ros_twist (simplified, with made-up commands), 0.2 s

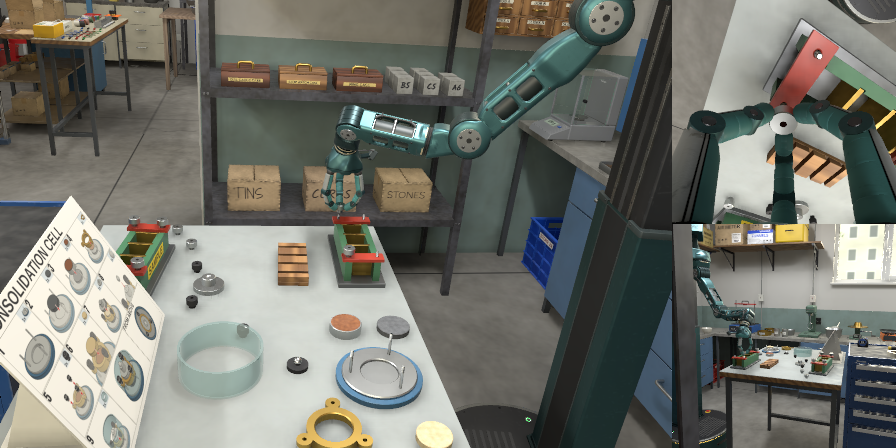R 560 -152 953, 1 0 -100, -14 99 0, 21, tips 0 -19 152, 16 9 152, -16 9 152. Base. Camera 569 1231 1538, 0 -91 -42, -100 -3 7

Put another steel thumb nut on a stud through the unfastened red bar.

twist: {linear: {x: 0.007, y: 0.002, z: -0.047}, angular: {x: 0.03, y: 0.04, z: 0.00}}
gripper: {position: 0.006}
thumb: {thumb_x: 0.000, thumb_y: 0.000, thumb_z: 0.000}
index: {index_x: 0.000, index_y: 0.000, index_z: 0.000}
middle: {middle_x: 0.000, middle_y: 0.000, middle_z: 0.000}
cmd_vel: {linear: {x: 0.000, y: 0.000}, angular: {z: 0.00}}
